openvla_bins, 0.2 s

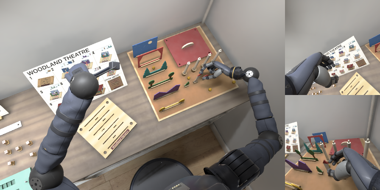R 324 -107 1087, -73 43 53, -34 -90 26, 17, tips 15 31 125, 24 63 126, 6 63 125, -10 40 66, -21 39 59. L -199 -49 758, 0 34 94, 56 78 -28, 30, tips 15 -24 124, 21 -69 126, 4 -69 125, -12 -70 122, -27 -72 109. Base. Camera 1083, 0 -33 -94

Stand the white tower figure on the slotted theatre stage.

119 132 135 128 128 128 45 128 128 128 128 128 128 128 128 128 128 128 128 128 128 128 128 128 128 128 128 128 78 128 128 128 128 128 128 128 128 128 128 128 128 128 128 128 128 128 128
